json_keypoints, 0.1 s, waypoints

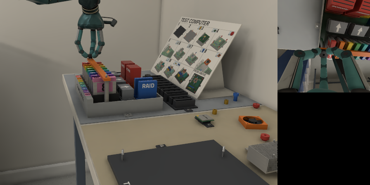R 550 -122 134, -11 -3 -99, -94 -31 11, 18, tips 0 -17 151, 14 8 151, -16 9 152. Base. Camera -359 -639 331, 89 32 -32, 34 -94 3
{"arm": {"points": [562.8, -118.2, 252.8, 567.3, -116.1, 131.5, 531.9, -127.8, 135.8], "thumb": [0.0, -16.6, 150.7], "index": [13.6, 7.9, 150.8], "middle": [-16.3, 9.4, 151.6]}, "base": [0.0, 0.0, 0.000]}

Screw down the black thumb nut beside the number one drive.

{"arm": {"points": [560.7, -122.0, 253.8, 566.1, -122.6, 132.7, 531.5, -120.4, 136.1], "thumb": [0.0, 7.7, 136.5], "index": [-17.4, -8.2, 127.7], "middle": [18.5, -10.5, 123.6]}, "base": [0.0, 0.0, 0.001]}
